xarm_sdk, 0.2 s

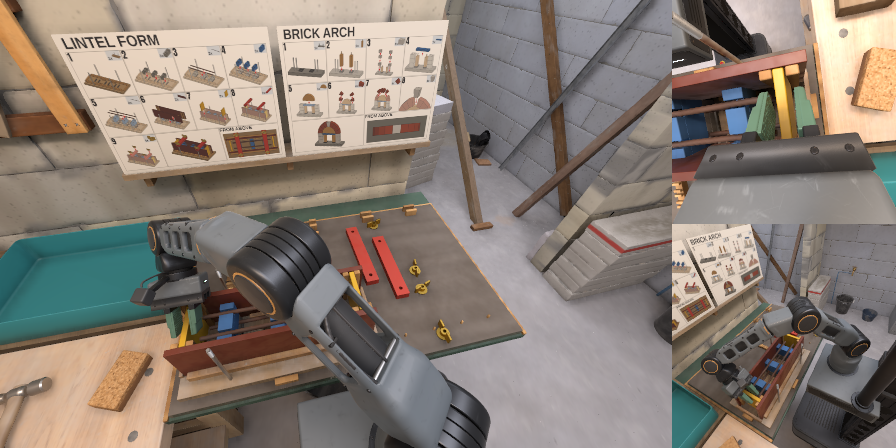R 334 394 139, -67 0 -74, 1 100 0, 26. Base. Head -12 44. Camera 20 150 677, 70 -15 -69, -21 -98 0
arm.set_servo_cartesian([333.8, 393.8, 138.9, -179.7, -42.4, 179.3])
arm.set_gripper_position(239)
base.move(0.0, 0.0, 0.0)
head.move(-12.0, 43.9)

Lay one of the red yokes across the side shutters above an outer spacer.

arm.set_servo_cartesian([333.8, 393.9, 149.8, -179.7, -42.4, 179.3])
base.move(-0.1, 0.0, 0.0)
